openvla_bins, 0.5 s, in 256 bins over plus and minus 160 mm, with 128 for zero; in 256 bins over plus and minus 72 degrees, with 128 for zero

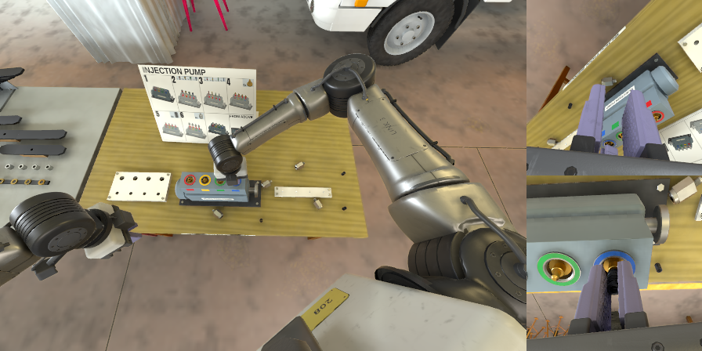R -98 9 654, 0 38 93, 99 -11 5, 11. L -318 138 453, 0 38 93, -56 -77 31, 20. Base. Camera 791, 0 -38 -93

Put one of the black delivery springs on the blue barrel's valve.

128 130 132 128 128 128 70 128 128 128 128 128 128 54 128 128 128
